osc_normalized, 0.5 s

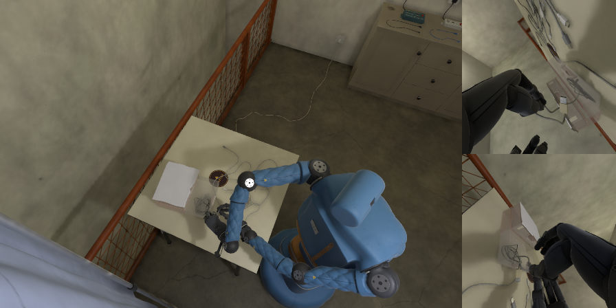R 555 -302 919, -21 -55 -81, 49 -77 40, 33, tips 17 22 123, 26 72 124, 6 72 125, -13 40 67. L 499 -348 881, 80 -60 -9, 60 80 0, 0, tips 14 -43 123, 24 -48 124, 6 -50 125, -13 -48 121. Camera 690 181 2377, -21 -48 -85, -93 37 3

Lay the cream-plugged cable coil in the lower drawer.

[-0.055, -0.051, -0.180, 0.059, 0.253, -0.070, 0.57, 0.004, 0.033, -0.003, -0.001, -0.021, 0.000, 0.000, -0.026, -0.003, 0.000, 0.000, 0.000, 0.000, 0.000, 0.000, 0.000, 0.000, 0.000, 1.00, 0.000, 0.000, 0.000, 0.000, 0.000, 0.000, 0.000, 0.000, 0.000, 0.000, 0.000, 0.000]
